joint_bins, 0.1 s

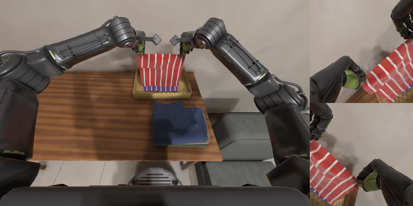R joints 74 33 -55 97 35 -77 42, 637 -140 1071, 36 -1 -93, 92 14 36, 0, tips 15 39 125, 21 51 126, 5 50 126, -13 47 122, -27 49 109. L joints 93 28 -82 92 43 -69 60, 639 61 1074, 37 -1 -93, -92 17 -36, 0, tips 15 -37 125, 20 -50 125, 4 -48 125, -13 -47 122, -28 -49 109. Torso joints 393. Base. Head 0 52. Camera 100 -3 1355, 61 0 -79, 0 -100 0

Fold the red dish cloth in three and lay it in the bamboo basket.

128 128 128 128 128 128 128 0 128 128 128 128 128 128 128 128 128 128 128 128 128 128 128 128 128 128 128 128 128 128 0 128 128 128 128 128 128 128 128 128 128 128 128 128 128 128 128 128 122 128 128 128
